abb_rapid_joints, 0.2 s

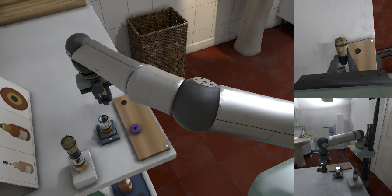R joints -66 75 -68 49 -124 -83 30, 561 457 58, 6 -12 -99, -14 -98 11, 26. Torso joints 505. Camera -20 505 636, 65 -22 -73, -39 -92 -6
MoveAbsJ [-65.8,75.0,-68.1,49.1,-123.5,-83.5,29.7], vmax, fine, tool0;
g_MoveTo 25.7;
Set_torso [505.3];

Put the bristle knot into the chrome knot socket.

MoveAbsJ [-74.2,68.1,-67.9,67.2,-120.1,-69.5,15.5], vmax, fine, tool0;
g_MoveTo 0.0;
